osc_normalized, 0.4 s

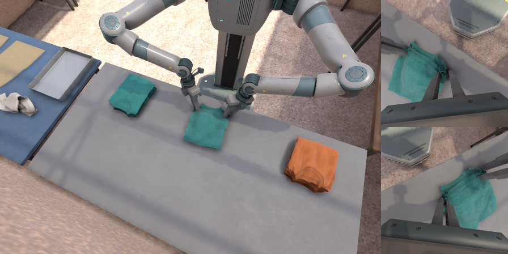R 507 -82 22, 21 27 -94, 60 72 34, 7. L 503 91 26, 16 -25 -96, -56 78 -29, 28. Base. Camera 1010 111 979, -37 -18 -91, -32 95 -6

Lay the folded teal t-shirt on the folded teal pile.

[0.000, 0.000, 0.000, 0.000, 0.000, 0.000, 0.90, -0.029, 0.034, 0.002, 0.113, 0.079, 0.001, 0.46, 0.000, 0.000, 0.000]
